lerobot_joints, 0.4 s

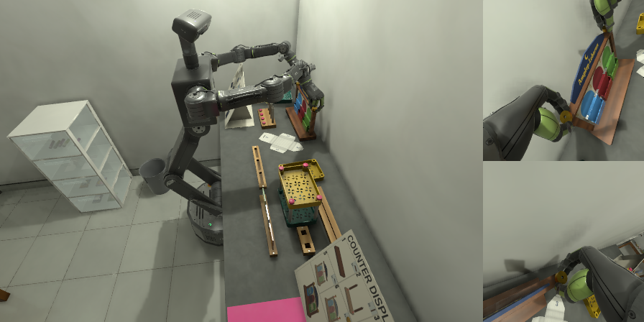R joints 93 -1 -98 55 62 -95 105, 618 -29 206, 0 0 -100, 65 -76 0, 20, tips 15 30 124, 23 65 125, 6 65 126, -10 41 57, -21 41 51. L joints 73 48 -63 77 82 -64 -10, 608 269 208, 0 0 -100, -83 56 0, 20, tips 16 -30 124, 23 -64 125, 6 -65 125, -10 -42 57, -22 -42 51. Torso joints 451. Base. Camera 188 -1118 925, 1 72 -69, 99 -9 -8
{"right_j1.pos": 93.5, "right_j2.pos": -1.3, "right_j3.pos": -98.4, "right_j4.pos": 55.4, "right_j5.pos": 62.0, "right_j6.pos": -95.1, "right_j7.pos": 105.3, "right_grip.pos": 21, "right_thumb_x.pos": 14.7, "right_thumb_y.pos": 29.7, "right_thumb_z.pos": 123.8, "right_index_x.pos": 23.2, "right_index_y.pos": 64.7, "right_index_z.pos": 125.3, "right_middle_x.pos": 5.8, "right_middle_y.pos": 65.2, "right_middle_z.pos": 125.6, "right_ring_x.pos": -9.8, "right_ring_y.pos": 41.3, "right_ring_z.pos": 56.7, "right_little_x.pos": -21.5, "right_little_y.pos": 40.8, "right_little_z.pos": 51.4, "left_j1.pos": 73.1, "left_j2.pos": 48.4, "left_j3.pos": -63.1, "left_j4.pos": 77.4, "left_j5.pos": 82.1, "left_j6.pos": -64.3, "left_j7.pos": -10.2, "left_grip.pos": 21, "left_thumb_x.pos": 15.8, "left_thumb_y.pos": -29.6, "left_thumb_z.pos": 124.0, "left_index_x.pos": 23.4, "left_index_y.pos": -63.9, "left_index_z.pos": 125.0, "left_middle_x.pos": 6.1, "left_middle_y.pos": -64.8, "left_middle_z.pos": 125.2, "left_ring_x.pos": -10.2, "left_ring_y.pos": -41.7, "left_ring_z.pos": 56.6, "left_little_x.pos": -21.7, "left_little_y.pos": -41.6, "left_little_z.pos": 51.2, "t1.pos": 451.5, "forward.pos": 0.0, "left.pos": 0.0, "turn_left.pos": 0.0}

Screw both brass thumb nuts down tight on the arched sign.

{"right_j1.pos": 92.8, "right_j2.pos": -4.7, "right_j3.pos": -97.8, "right_j4.pos": 49.3, "right_j5.pos": 62.4, "right_j6.pos": -98.6, "right_j7.pos": 108.4, "right_grip.pos": 29, "right_thumb_x.pos": 14.7, "right_thumb_y.pos": 25.1, "right_thumb_z.pos": 123.9, "right_index_x.pos": 23.6, "right_index_y.pos": 69.7, "right_index_z.pos": 125.4, "right_middle_x.pos": 5.8, "right_middle_y.pos": 70.1, "right_middle_z.pos": 125.9, "right_ring_x.pos": -9.8, "right_ring_y.pos": 40.3, "right_ring_z.pos": 56.6, "right_little_x.pos": -21.5, "right_little_y.pos": 39.8, "right_little_z.pos": 52.3, "left_j1.pos": 72.8, "left_j2.pos": 47.4, "left_j3.pos": -61.8, "left_j4.pos": 74.2, "left_j5.pos": 87.1, "left_j6.pos": -65.7, "left_j7.pos": -20.9, "left_grip.pos": 28, "left_thumb_x.pos": 16.1, "left_thumb_y.pos": -24.7, "left_thumb_z.pos": 124.3, "left_index_x.pos": 23.8, "left_index_y.pos": -68.2, "left_index_z.pos": 125.4, "left_middle_x.pos": 6.4, "left_middle_y.pos": -69.3, "left_middle_z.pos": 125.6, "left_ring_x.pos": -9.1, "left_ring_y.pos": -41.6, "left_ring_z.pos": 56.7, "left_little_x.pos": -21.1, "left_little_y.pos": -40.9, "left_little_z.pos": 51.6, "t1.pos": 451.4, "forward.pos": -0.2, "left.pos": 0.0, "turn_left.pos": 0.0}
